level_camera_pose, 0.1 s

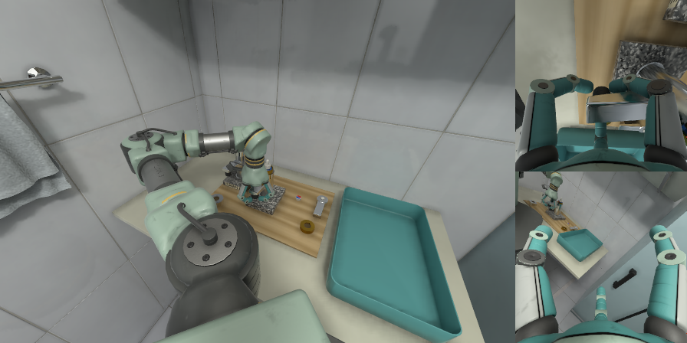R 363 170 -279, 3 7 100, 100 -7 -3, 142, tips 0 -82 147, 71 41 147, -71 41 147. L -7 475 499, 0 100 0, -17 0 99, 26, tips 0 21 132, 18 -10 132, -18 -11 132. Base. Head 72 35. Camera 575, 0 58 81, 100 -1 0
R591542180503507600600493497142t500500500i500500500m500500500 L498619375500600500483500599026t500500500i500500500m500500500 B500500500 E500500

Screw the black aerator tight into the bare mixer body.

L498619375500600500480500598020t500497499i496502498m504503498
